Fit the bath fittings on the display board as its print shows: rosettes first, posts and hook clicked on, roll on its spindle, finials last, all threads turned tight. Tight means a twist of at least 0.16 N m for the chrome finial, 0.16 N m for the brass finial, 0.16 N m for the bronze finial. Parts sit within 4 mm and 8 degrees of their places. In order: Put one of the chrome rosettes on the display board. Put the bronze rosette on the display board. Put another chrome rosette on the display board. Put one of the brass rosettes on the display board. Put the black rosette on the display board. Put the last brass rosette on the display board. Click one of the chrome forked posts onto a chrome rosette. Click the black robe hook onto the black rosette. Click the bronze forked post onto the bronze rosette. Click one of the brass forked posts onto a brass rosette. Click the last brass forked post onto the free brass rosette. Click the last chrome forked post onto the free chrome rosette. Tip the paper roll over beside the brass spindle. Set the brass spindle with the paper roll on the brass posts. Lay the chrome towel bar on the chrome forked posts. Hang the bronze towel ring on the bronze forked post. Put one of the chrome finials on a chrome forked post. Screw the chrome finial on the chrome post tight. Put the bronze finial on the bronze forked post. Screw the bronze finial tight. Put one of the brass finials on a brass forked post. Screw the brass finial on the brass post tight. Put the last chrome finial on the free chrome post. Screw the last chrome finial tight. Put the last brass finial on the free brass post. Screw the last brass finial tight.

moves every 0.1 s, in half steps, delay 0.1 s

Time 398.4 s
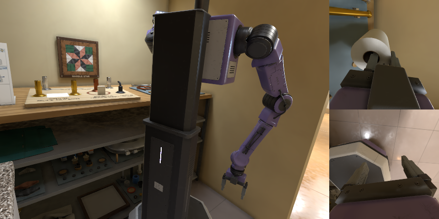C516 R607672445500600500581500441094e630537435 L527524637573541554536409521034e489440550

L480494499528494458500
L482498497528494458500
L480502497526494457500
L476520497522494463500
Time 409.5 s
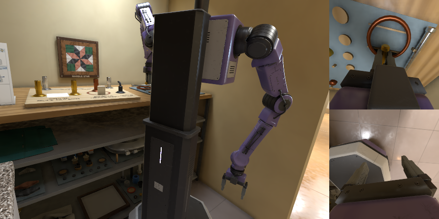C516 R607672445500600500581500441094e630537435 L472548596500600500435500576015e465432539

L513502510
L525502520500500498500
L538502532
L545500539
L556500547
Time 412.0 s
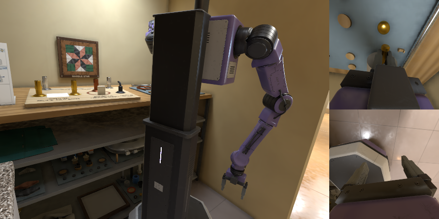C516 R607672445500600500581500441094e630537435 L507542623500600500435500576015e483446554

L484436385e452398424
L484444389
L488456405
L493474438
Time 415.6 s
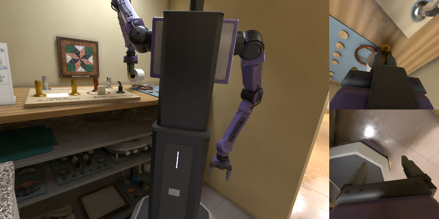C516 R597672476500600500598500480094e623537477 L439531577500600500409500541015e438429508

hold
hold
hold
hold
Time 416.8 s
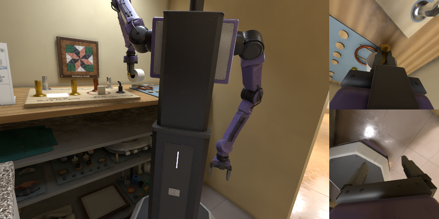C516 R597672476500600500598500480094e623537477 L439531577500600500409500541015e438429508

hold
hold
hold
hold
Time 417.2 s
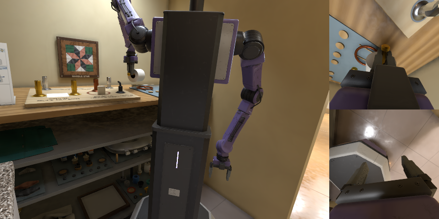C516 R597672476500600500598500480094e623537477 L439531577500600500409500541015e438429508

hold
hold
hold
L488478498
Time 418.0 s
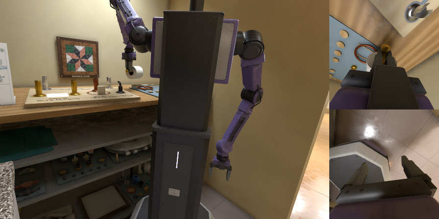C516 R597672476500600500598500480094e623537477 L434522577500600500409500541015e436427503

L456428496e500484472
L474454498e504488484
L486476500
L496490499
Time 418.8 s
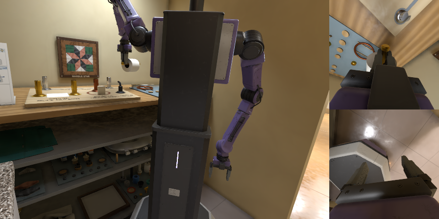C516 R597672476500600500598500480094e623537477 L428512577500600500409500541015e436424500

B500500502
B500500510
B500500522
B500500536
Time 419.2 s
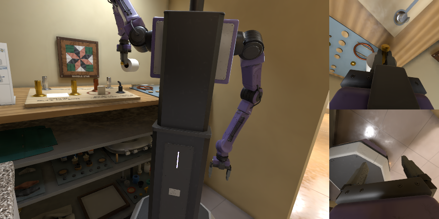C516 R597672478500600500599500483094e622537480 L425512574500600500408500539015e435424497

L496500497 B500500548
B500500559
R500502502 L496500497 B500500567
B500500573
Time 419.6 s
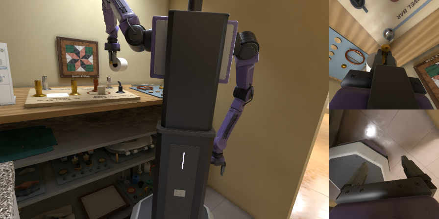C516 R591672487500600500600500496094e617537490 L407512559500600500404500526015e429424487

L498500498 B500500578
B500500581
B500500581
B500500579
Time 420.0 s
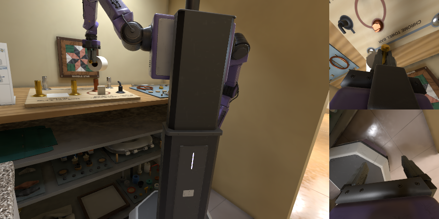C516 R578672500500600500598500518094e604537508 L384512529500600500400500504015e421424464

B500500576
R500502500 L502500500 B500500571
B500500563
B500500553
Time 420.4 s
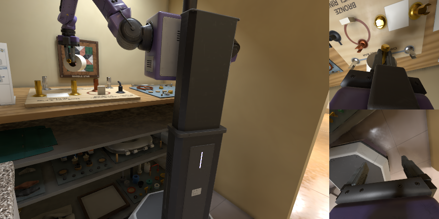C516 R565672509500600500592500539094e587537523 L368512496500600500401500483015e418424439

L502500502 B500500541
B500500529
L503500505 B500500516
R502504498 L503500507
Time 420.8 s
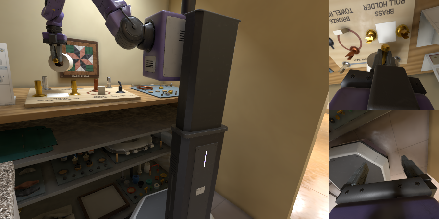C516 R557671512500600500587500549094e576537529 L363512478500600500404500472015e419424426

hold
hold
R502502500
hold
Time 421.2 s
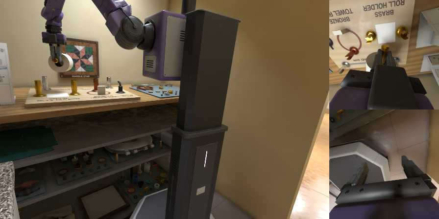C516 R557672512500600500587500549094e575537530 L363512478500600500404500472015e419424425

hold
hold
L497500495500510500500
L493500491500520502500
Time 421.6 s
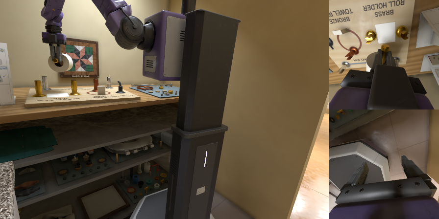C516 R557672512500600500587500549094e575537530 L363512478500600500404500473015e419424425

L486500486498532502500
L484500484497540504500
L481500481495546503500
L481500481495548503500
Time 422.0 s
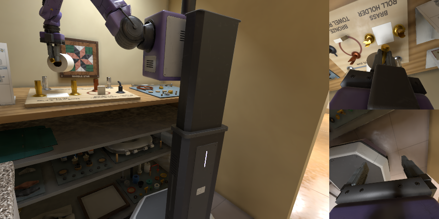C516 R557672512500600500587500549094e575537530 L360512475499600498400499492015e418426423

L481500481495548503500
L481500481496546501500
L479500481496546501500e495506495
L479500481496548501500
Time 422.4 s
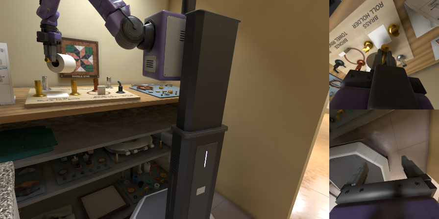C516 R557672512500600500587500549094e575537530 L358512473497600496401498515015e417427422

L479502481495548503500
L481502481495548503500
L483502481495546503500
L482502483496548501500
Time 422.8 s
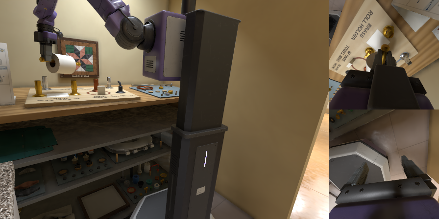C516 R557672512500600500587500549094e575537530 L354513469494600494410497544015e415428420

L482504485496548501500
L484506486496548501500
L486508486496546501500
L486508486496546501500
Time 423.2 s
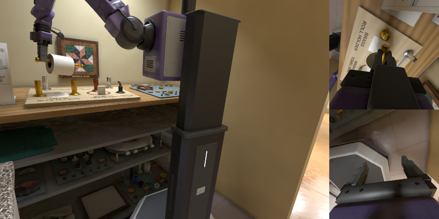C516 R557672512500600500587500549094e575537530 L351513467491599493425498566015e414430418

L486514486496544501500e493506493
L484524486496540501500
L484548486
L486568488498514500500
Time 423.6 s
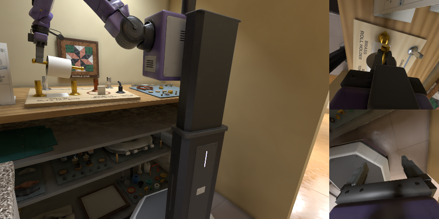C516 R557672512500600500587500549094e575537530 L348517464489599492442500581015e413431417

L491568491
L495554495
L500534498
L504518501
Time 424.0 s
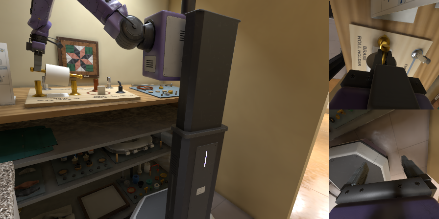C516 R557672512500600500587500549094e575537530 L347526463488599492444500583015e409435417

L504508501
L502504500
hold
hold
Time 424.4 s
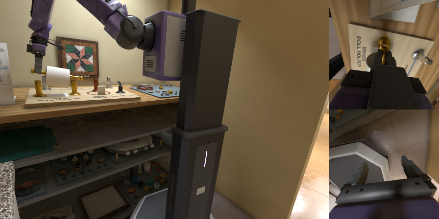C516 R557672512500600500587500549094e575537530 L347527463488599492444500583015e409436417

hold
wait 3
L506502503
L507504505502502498500
L511508508
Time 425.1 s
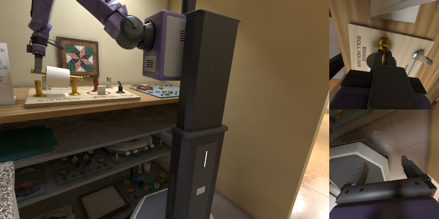C516 R557672512500600500587500549094e575537530 L347527463488599492443500582015e409436417

L509510505
L508514503
L504514501
L502516500
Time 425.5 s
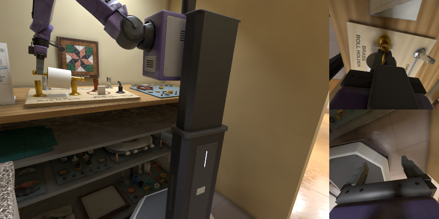C516 R557672512500600500587500549094e575537530 L349529464489599493444500583015e409436417

L500514500
L502516500
L502514500
L502516500
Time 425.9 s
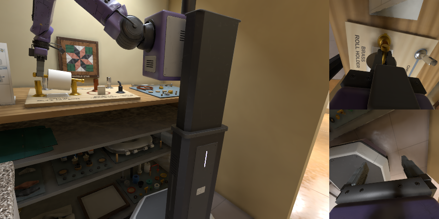C516 R557672512500600500587500549094e575537530 L349532464489599493444500583015e408437417

L500516500
L500516500
L500516500
L502516500
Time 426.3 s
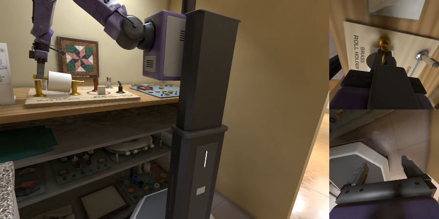C516 R557672512500600500587500549094e575537530 L348534464489599493444500583015e407438417

L502516500
L502516500
hold
hold
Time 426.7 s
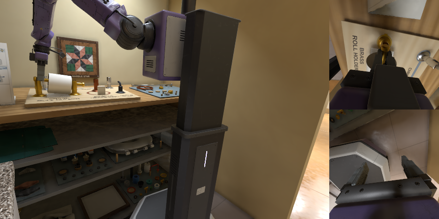C516 R557672512500600500587500549094e575537530 L349537464489599493444500583015e406439418

hold
hold
L500506500498500502519
Le503496508
hold
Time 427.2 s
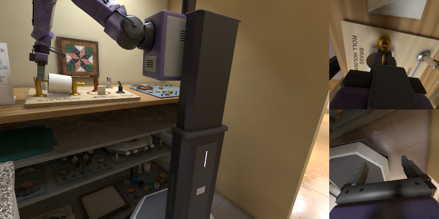C516 R557672512500600500587500549094e575537530 L349537464489599493444500583017e406440418

L500502500500500500500
L498500498502500498500
L491500493505500495500
L482498487507500491500
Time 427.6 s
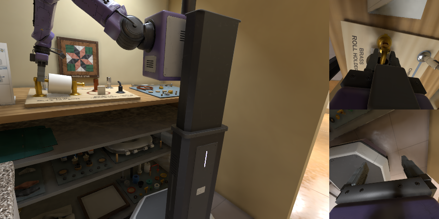C516 R557672512500600500587500549094e575537530 L349537464489599493444500583034e406440418

L476498484508500487500
L474498482508500485500
L476500482508500485500
L480500483508500487500
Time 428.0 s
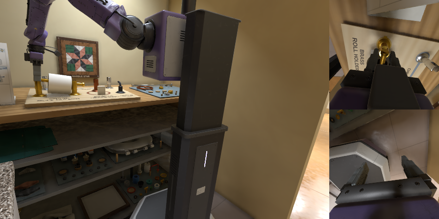C516 R557672512500600500587500549094e575537530 L345536462496600497444500583034e404444415

L487500490
hold
hold
L500502500
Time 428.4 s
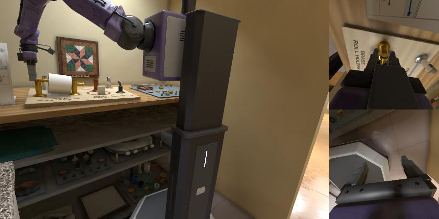C516 R557672512500600500587500549094e575537530 L343536460500600500444500583034e403446414

L500502500500500500466
hold
hold
hold
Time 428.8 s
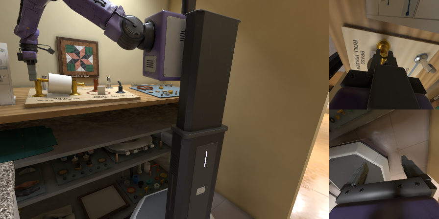C516 R557672512500600500587500549094e575537530 L343536460500600500444500583022e403446414

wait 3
L500502498
L498500498
L495500495
L491500493
L487502490
L487502490
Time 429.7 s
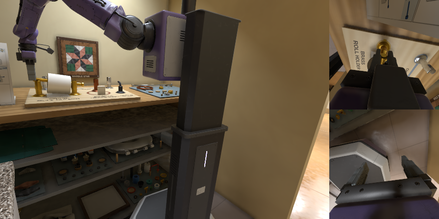C516 R557672512500600500587500549094e575537530 L342536460501600500444500583022e403446414

L487502490
L487502492
hold
L496504497
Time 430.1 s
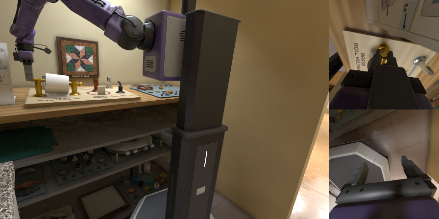C516 R557672512500600500587500549094e575537530 L340536458501600500444500583022e402447414

L498508500
L500512500
L500516500
L500518500
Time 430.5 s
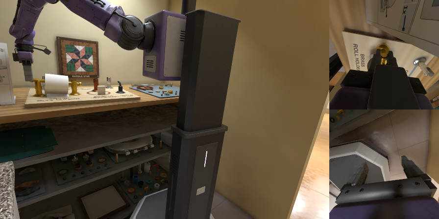C516 R557672512500600500587500549094e575537530 L339537458500600500444500583022e402448414

L502518500
L502516500e499500506
L502516500
L500516500
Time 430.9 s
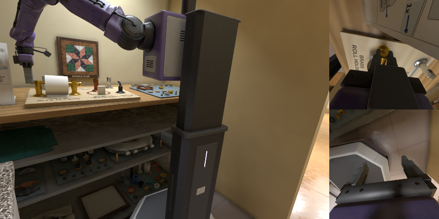C516 R557672512500600500587500549094e575537530 L339540458500600500444500583022e401449415

L500518500
L500518500
L500516500
hold
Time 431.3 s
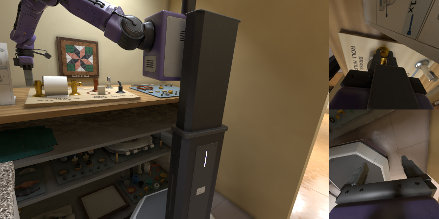C516 R557672512500600500587500549094e575537530 L339542458500600500444500583022e401450415

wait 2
L498506498
L497502495
L495502495
L493502495
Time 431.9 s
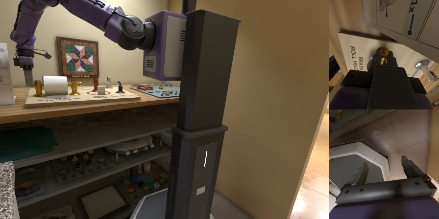C516 R557672512500600500587500549094e575537530 L339542458500600500444500583022e401450415

hold
L498502498500500500520
hold
hold
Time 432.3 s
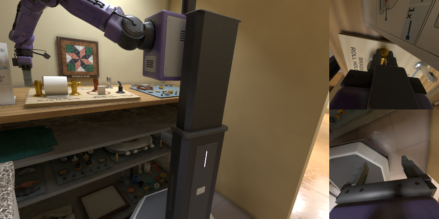C516 R557672512500600500587500549094e575537530 L339542458501600500444500583024e400451415

hold
L504502503
L520506513
L537512526
L550514534
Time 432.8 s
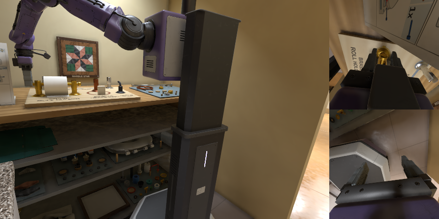C516 R557672512500600500587500549094e575537530 L339542458500600500444500583042e401450415

L554514534
L544510529
L533508521
hold
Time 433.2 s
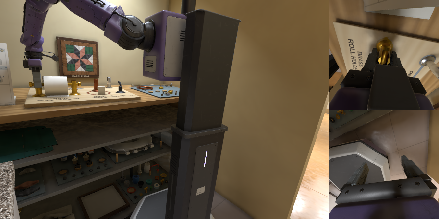C516 R557672512500600500587500549094e575537530 L347544463500600500444500583042e402448415

hold
hold
hold
L496492497
L493478495e508486501
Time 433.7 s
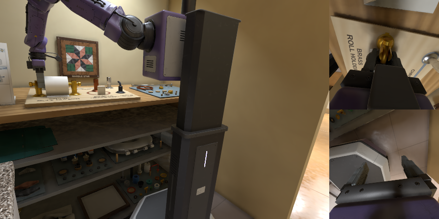C516 R557672512500600500587500549094e575537530 L349545464500600500444500583042e402447415

L493444495
L498414502
L516404518
L533412539
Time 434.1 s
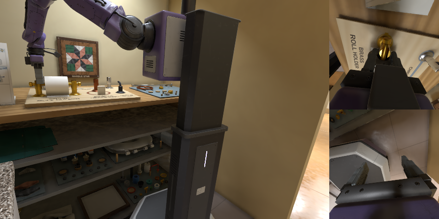C516 R557672512500600500587500549094e575537530 L348538464500600500444500583042e404444415

L539442568
L529470595e505484559
L497492615e488508593
L464502624e481532616
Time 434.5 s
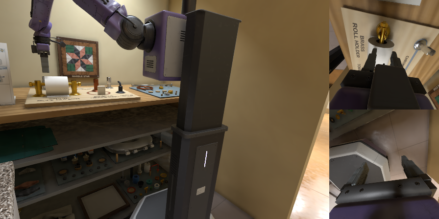C516 R557672512500600500587500549094e575537530 L353526475500600500444500583042e407439422

L438508622
L431516613
L443528587
L461538557
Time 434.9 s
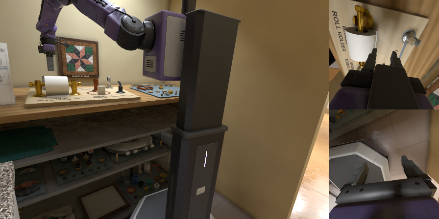C516 R557672512500600500587500549094e575537530 L346526491501600499444501583042e404445437

L480532527
L490520511
hold
hold
